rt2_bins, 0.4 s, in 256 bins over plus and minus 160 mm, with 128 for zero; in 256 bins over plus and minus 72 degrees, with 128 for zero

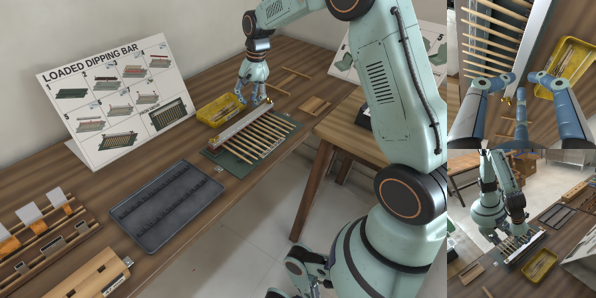R 451 -237 101, 1 0 -100, 94 -33 1, 24, tips 0 -20 147, 18 10 147, -17 10 146. Base. Camera 85 504 634, 39 -62 -68, -84 -55 2

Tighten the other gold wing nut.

0 119 73 128 128 129 209 214 128 128 128 127 127 128 128 128 128 128 128 128
